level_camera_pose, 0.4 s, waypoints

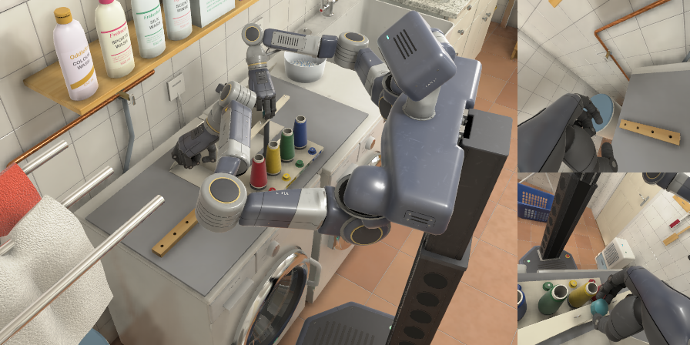R 26 1005 1307, 1 100 -1, 24 -1 -97, 20, tips 14 30 124, 24 65 125, 6 66 124, -9 40 62, -21 39 56. L -163 929 984, 0 100 0, 99 0 16, 18, tips 17 -24 107, 17 -70 108, 6 -43 74, -10 -40 66, -21 -39 60. Base. Camera 1229, 0 70 72, 100 0 0
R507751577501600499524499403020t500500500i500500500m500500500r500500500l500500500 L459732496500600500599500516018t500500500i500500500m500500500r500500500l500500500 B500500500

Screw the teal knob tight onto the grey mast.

R507751577501600500517500402005t503519493i498490497m499491497r499500496l500500498 Li500499499m500500499r500500499
